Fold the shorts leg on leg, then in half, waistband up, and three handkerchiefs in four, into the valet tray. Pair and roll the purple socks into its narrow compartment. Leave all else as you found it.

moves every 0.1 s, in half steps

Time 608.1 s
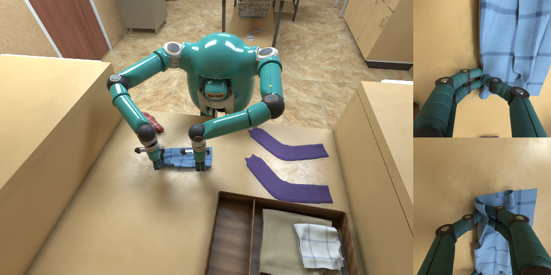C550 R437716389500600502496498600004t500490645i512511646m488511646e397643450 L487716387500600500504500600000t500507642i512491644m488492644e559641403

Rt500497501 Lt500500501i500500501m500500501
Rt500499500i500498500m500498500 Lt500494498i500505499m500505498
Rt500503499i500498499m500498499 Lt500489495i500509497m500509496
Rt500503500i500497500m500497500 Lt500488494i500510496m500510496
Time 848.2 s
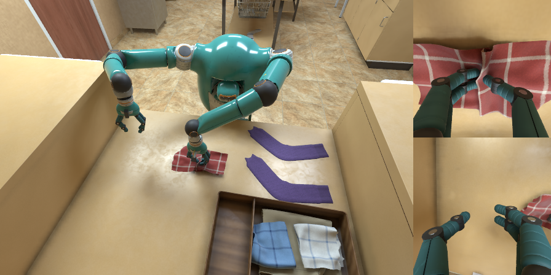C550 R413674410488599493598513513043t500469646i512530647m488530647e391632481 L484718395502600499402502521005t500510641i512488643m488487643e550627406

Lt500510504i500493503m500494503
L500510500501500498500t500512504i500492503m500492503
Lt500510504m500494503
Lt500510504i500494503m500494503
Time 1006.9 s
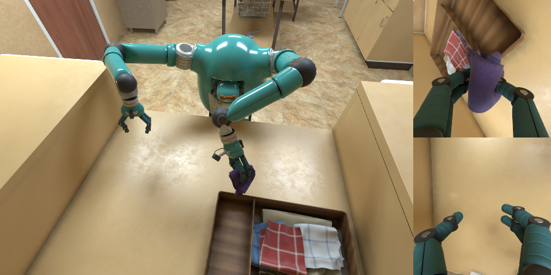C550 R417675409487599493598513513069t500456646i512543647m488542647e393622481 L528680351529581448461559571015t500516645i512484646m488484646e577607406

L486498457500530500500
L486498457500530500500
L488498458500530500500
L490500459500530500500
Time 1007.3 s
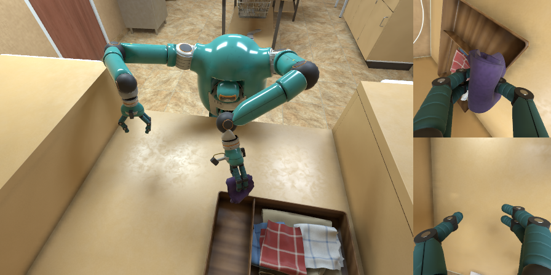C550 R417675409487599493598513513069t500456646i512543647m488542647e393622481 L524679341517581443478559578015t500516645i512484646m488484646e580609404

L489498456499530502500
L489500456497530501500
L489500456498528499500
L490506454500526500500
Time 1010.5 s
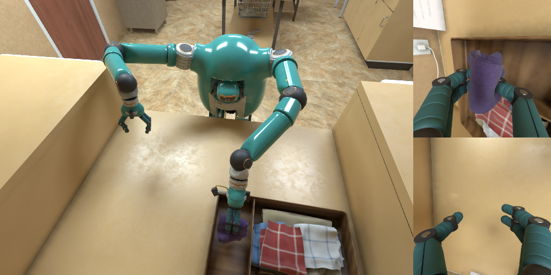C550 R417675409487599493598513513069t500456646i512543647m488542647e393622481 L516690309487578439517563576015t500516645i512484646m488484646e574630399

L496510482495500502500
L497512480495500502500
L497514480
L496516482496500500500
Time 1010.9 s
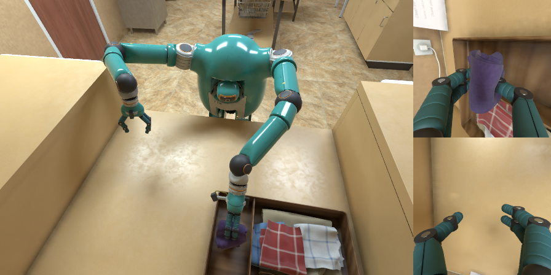C550 R417675409487599493598513513069t500456646i512543647m488542647e393622481 L515693305485576436516565574015t500516645i512484646m488484646e571635399

L496518482496500500500
L496522487496500500500
L497522492
L501522498
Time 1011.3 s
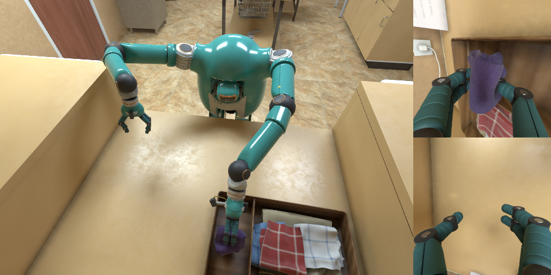C550 R417675409487599493598513513069t500456646i512543647m488542647e393622481 L514697302486574434515567572015t500516645i512484646m488484646e567639399

L502520505500500500500
L503520513503500499500
L503518515504500500500
L504518518
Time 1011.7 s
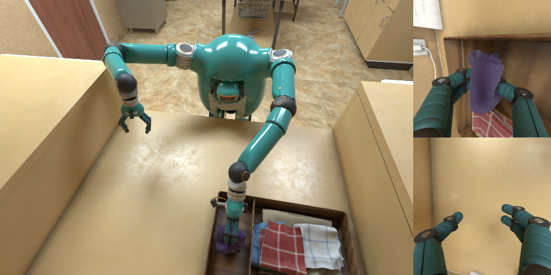C550 R417675409487599493598513513069t500456646i512543647m488542647e393622481 L515701304486575435515566573015t500516645i512484646m488484646e569640399

L504518518504500500500
L503518517
L503516517505500498500
L504514518505502498500
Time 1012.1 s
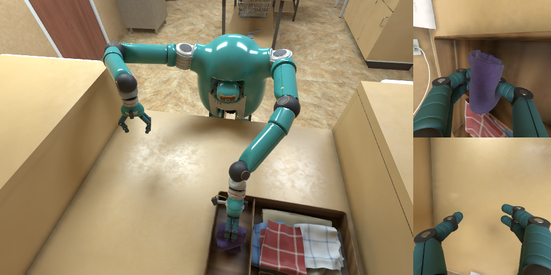C550 R417675409487599493598513513069t500456646i512543647m488542647e393622481 L516705308486577438516564575015t500516645i512484646m488484646e572640399

L504514518
L503516515504500500500
L503514515505500498500
L502514514505500498500
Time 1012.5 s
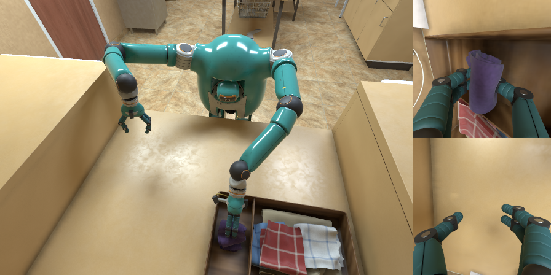C550 R417675409487599493598513513069t500456646i512543647m488542647e393622481 L516708312486579440516561577015t500516645i512484646m488484646e574639398

L503514513505500498500
L503516513505500498500
L503514513505500498500
L503514513505500498500
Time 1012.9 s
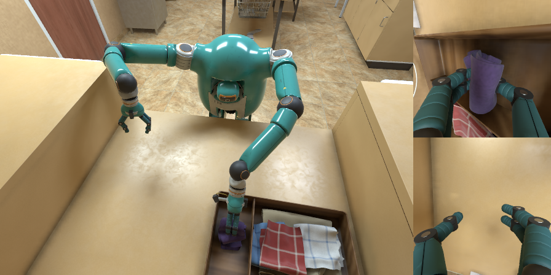C550 R417675409487599493598513513069t500456646i512543647m488542647e393622481 L517711314487581443517558580015t500516645i512484646m488484646e574640398

hold
hold
Lm500505499
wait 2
L499500497504500500500t500495498i500504499m500503499
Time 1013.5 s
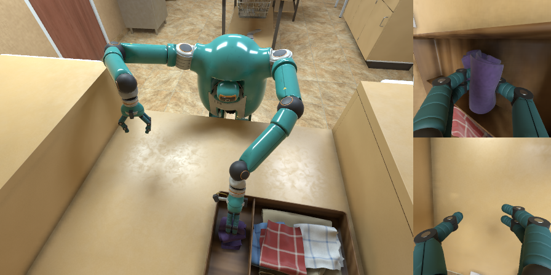C550 R417675409487599493598513513069t500456646i512543647m488542647e393622481 L517712315488582444517557580015t500516645i512484646m488484646e575640398

L500500496510500498500t500501500i500499500m500498500
L501500494513500496500t500507500i500494500m500494500
L501498494513500496500t500505500i500495500
L497498496513500497500t500508500i500491500m500492500
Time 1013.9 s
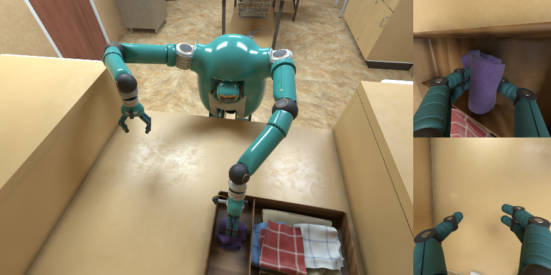C550 R417675409487599493598513513069t500456646i512543647m488542647e393622481 L517712314489586450518551584024t500521645i512481647m488480646e569643399

L498498499510500498500t500506500i500494500m500493500
Lt500509500i500494500m500493500
L501500498503500499500i500496500
L501500498503500499500i500495500m500496500
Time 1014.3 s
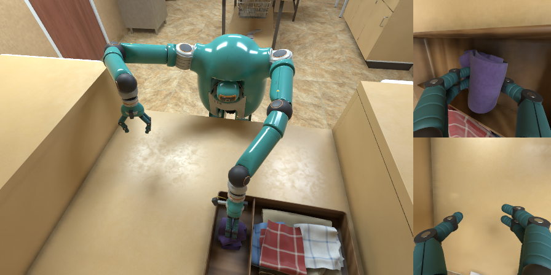C550 R417675409487599493598513513069t500456646i512543647m488542647e393622481 L517712314490589456519545587042t500532646i512473647m488472646e565645400

L500498500503500499500t500503500i500495500m500496500
L500496500503500499500i500495500m500495500
L500496500503500499500t500503500i500495500m500495500
Lt500504500i500495500m500495500
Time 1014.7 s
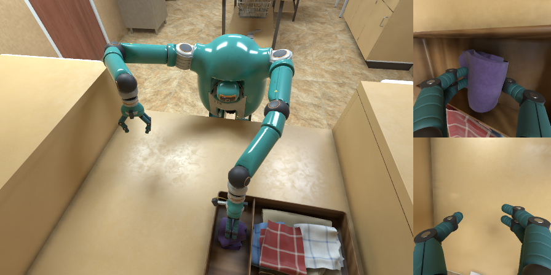C550 R417675409487599493598513513069t500456646i512543647m488542647e393622481 L517712314491590458519543588050t500535646i512467647m488467646e563646400

L499498502i500496500
L501498503t500505500i500495500m500495500
L501496503497500501500
L501496503t500505500i500494500m500494500
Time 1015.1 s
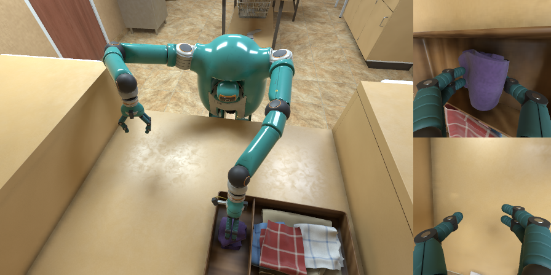C550 R417675409487599493598513513069t500456646i512543647m488542647e393622481 L517711315491590457519544588061t500540646i512462647m488462646e565645400

L503496504497500501500i500496500m500496500
L500496504497500501500t500505500i500494500m500494500
L501496503i500496500m500496500
L500496504497500501500t500506500i500494500m500494500
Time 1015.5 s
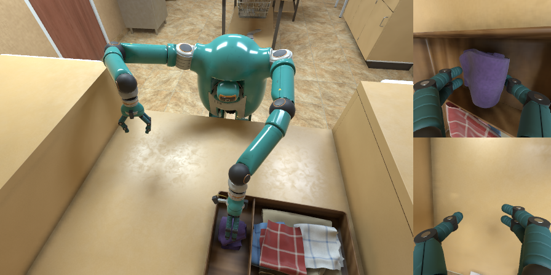C550 R417675409487599493598513513069t500456646i512543647m488542647e393622481 L517710315490589456519545587071t500545646i512456647m488456646e568643399

L501496503
L502494505
L501492507
L501484507
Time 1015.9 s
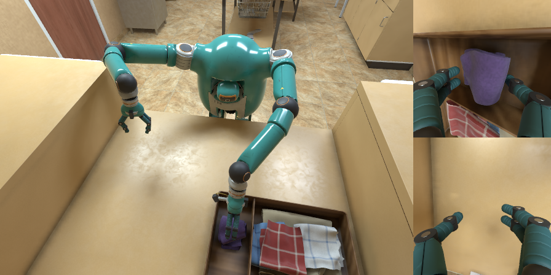C550 R417675409487599493598513513069t500456646i512543647m488542647e393622481 L518709316490589455519546587079t500549646i512452647m488452646e571640399

L501476507
L502466505
L502458505
L501448507e510460503
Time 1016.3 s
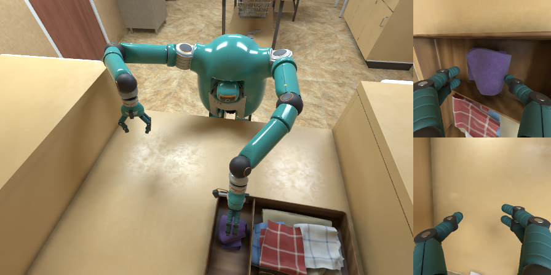C550 R417675409487599493598513513069t500456646i512543647m488542647e393622481 L518702318490589455519546587080t500549646i512452647m488452646e573636398

L500442509
L503438513
L504438518
L504440518
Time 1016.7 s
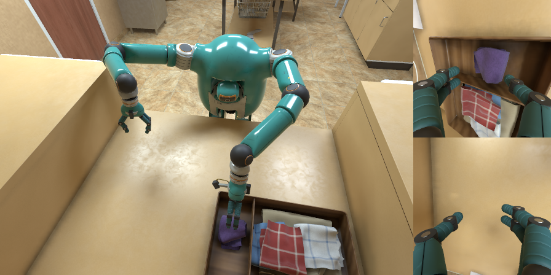C550 R417675409487599493598513513069t500456646i512543647m488542647e393622481 L518689320490589455519546587080t500549646i512452647m488452646e577626399

L503450515
L504472511
hold
L500500500
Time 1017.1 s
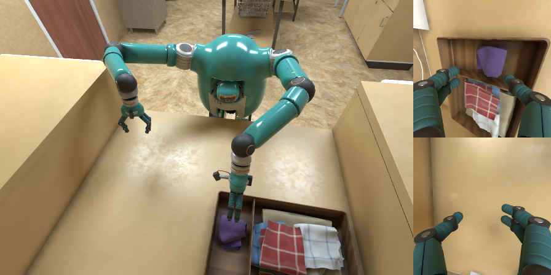C550 R417675409487599493598513513069t500456646i512543647m488542647e393622481 L519682323490589455519546587080t500549646i512452647m488452646e579622400

hold
L500500500t500498500i500502500m500503500
L503504499t500495500
L506510501t500496500i500503500m500504500
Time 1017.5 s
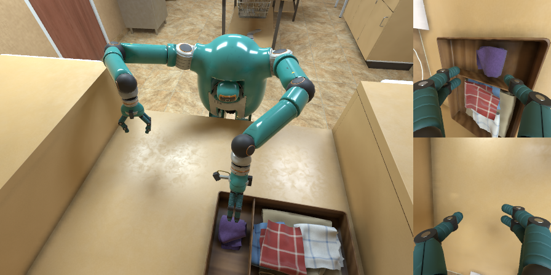C550 R417675409487599493598513513069t500456646i512543647m488542647e393622481 L519682323490589455519546587076t500547646i512453647m488454646e579622400

L506514501497500501500t500499500i500501500m500502500
L507512499t500496500i500504500m500504500
L506512501t500498500i500505500m500505500
L504512500t500496500i500505500m500505500
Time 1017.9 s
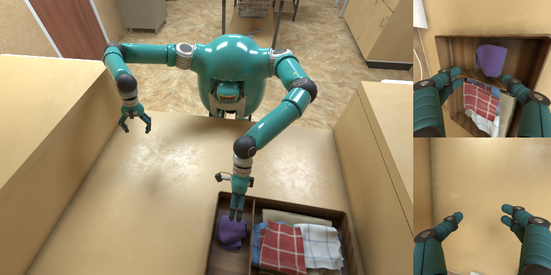C550 R417675409487599493598513513069t500456646i512543647m488542647e393622481 L521685323490588454518547586069t500543646i512457647m488458646e581622400

L504512500t500495500i500505500m500505500
L505512498i500505500m500505500
L504512500498500499500t500495500i500505500m500505500
L503512499t500495500i500505500m500505500
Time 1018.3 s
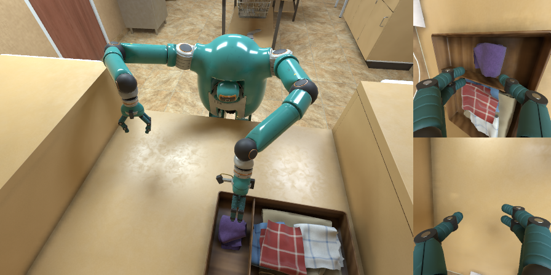C550 R417675409487599493598513513069t500456646i512543647m488542647e393622481 L521688323490588453519548586058t500538646i512462647m488463646e582624400

L502512501t500495500i500505500m500504500
L502514501499500502500t500498500i500502500m500502500
L503514499t500494499i500505499m500505499
L503512499498500499500t500495500i500505500m500505500
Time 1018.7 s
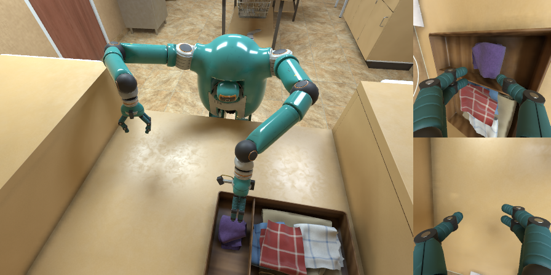C550 R417675409487599493598513513069t500456646i512543647m488542647e393622481 L522691323489588453518548586049t500534645i512467647m488467646e583625399

L500512500498500499500t500495500i500505500
L497512501t500496500i500504500m500504500
L500514500497500501500t500496500i500505500m500504500
L500512500t500495500i500505500m500504500
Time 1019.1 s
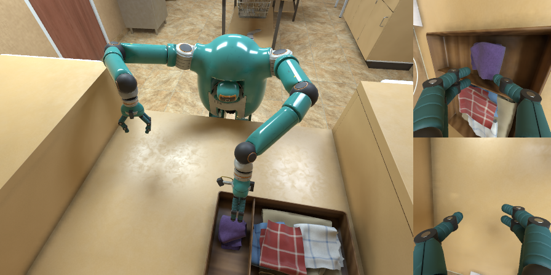C550 R417675409487599493598513513069t500456646i512543647m488542647e393622481 L522693323490587452518549585039t500528645i512471646m488472646e583626399

L500512500t500495500i500505500m500504500
L498512499t500495500i500505500m500504500
L501514498t500496500i500505500m500504500
L501514498497500501500t500496500i500505500m500504500
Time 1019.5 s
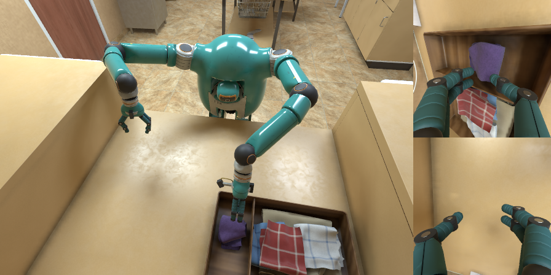C550 R417675409487599493598513513069t500456646i512543647m488542647e393622481 L522696322489587451518550585028t500522645i512477646m488477646e583627399

L500514500t500496500i500505500m500504500
L500512500t500496500i500505500m500504500
L500512500t500496500i500505500m500504500
L499514497498500499500m500504500
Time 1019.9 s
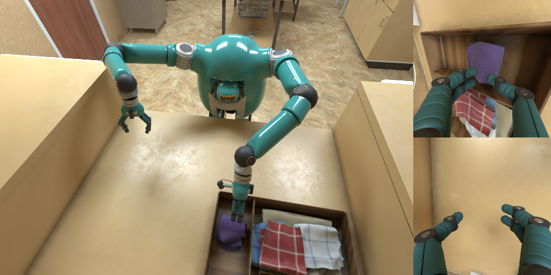C550 R417675409487599493598513513069t500456646i512543647m488542647e393622481 L522699322489586450518551584017t500517645i512484646m488482646e583628399

L499516497m500504500
L499516497497500501500t500498499i500502499m500501499
L499518497t500499500i500501500m500502500
L500518496t500498500i500502500m500501500
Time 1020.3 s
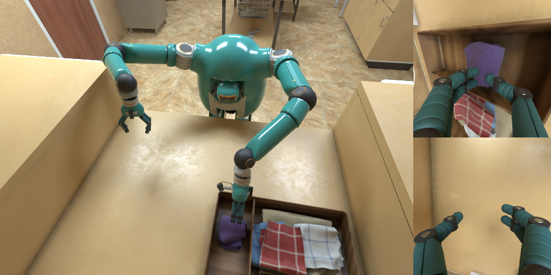C550 R417675409487599493598513513069t500456646i512543647m488542647e393622481 L522702322489585449518552583012t500515645i512486646m488485646e582630398

L499514493497500501500t500495498i500504499m500503499
L497508492t500501500i500499500m500501500
L496506489t500502501m500500501
L497502485
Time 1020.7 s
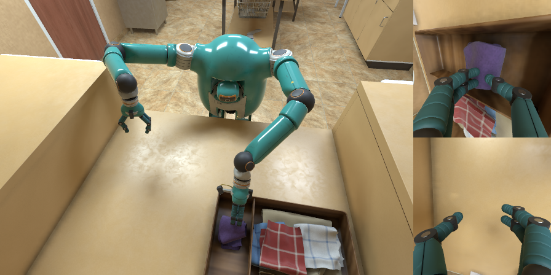C550 R417675409487599493598513513069t500456646i512543647m488542647e393622481 L521705320489585448518553583010t500514645i512487646m488486646e581632398

L497502483498500499500
L497502480
L495502479497500501500
L496502478
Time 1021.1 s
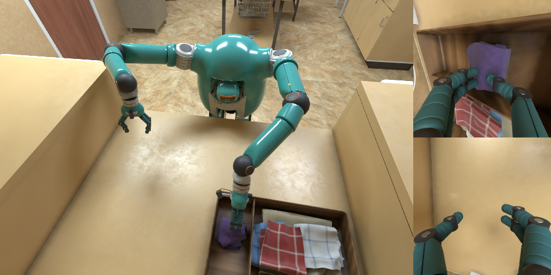C550 R417675409487599493598513513069t500456646i512543647m488542647e393622481 L520705316489584447518554582012t500515646i512486646m488486647e578635398

L496504478497500501500
L496504478
L495502479497500501500
L496502478496500500500
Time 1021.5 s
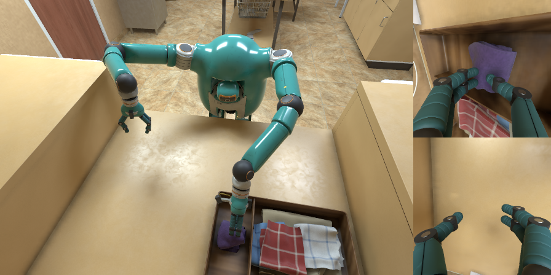C550 R417675409487599493598513513069t500456646i512543647m488542647e393622481 L520706311488583446517555581012t500515646i512486646m488486647e573639398

L497502480496500500500
L497502485
L496498489
L497496492
